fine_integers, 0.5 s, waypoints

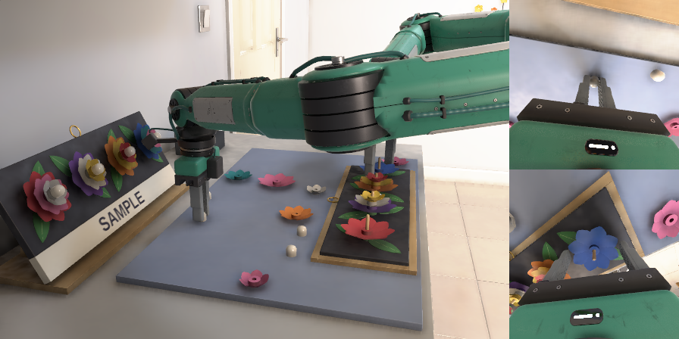R 432 -171 54, 0 0 -100, -39 -92 0, 89. L 752 129 29, 0 1 -100, -1 -100 -1, 16. Base. Camera 390 943 418, 28 -90 -33, -96 -29 -2
43163,-17066,5362,-30766,6233,21,8928,75189,12946,2899,-31364,119,51,1610,0,0,0

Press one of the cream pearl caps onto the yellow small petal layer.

45875,-16609,9775,-30779,6096,32,7428,71445,11933,6597,-31366,122,28,0,-4,-7,-3
